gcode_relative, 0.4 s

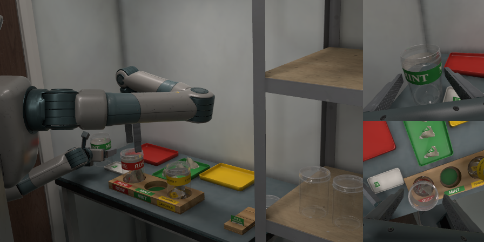R 496 -338 180, 0 1 -100, -88 -48 -1, 99. L 702 -145 72, 96 -9 -27, -9 -100 0, 106. Base. Camera -1295 -773 871, 94 13 -32, 12 -99 -6

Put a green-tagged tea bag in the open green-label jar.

T1 G91 G1 X55.5 Y-75.8 Z-8.4 A-0.4 B-0.1 C-20.0 S41.3
T2 G91 G1 X4.8 Y-0.5 Z-0.1 A0.1 B0.0 C0.1 S72.7
